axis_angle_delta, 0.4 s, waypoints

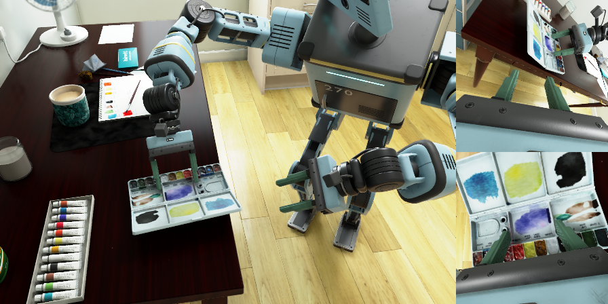R 717 -292 791, 42 43 -80, 70 -71 -1, 82. L 690 -20 852, 26 -82 -52, -75 -50 42, 50. Camera 1241 142 1452, -67 -37 -65, -48 88 0

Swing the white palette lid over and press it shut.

right position: 3.8 3.6 -1.6; rotation: 0.29 -0.33 0.90 1.0; gripper: 7.5
left position: 4.2 -1.5 -4.5; rotation: 0.18 0.48 0.86 10.9
